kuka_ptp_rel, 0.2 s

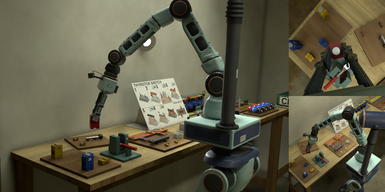R joints -12 27 17 109 6 28 -35, 499 281 187, 19 29 -94, 83 -55 0, 28. Torso joints 407. Base. Camera -727 1470 581, 61 -77 -17, -78 -63 3

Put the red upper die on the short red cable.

PTP_REL {A1 7.62, A2 -1.73, A3 5.63, A4 3.83, A5 2.03, A6 0.67, A7 -12.07}
GRIP(0.5)
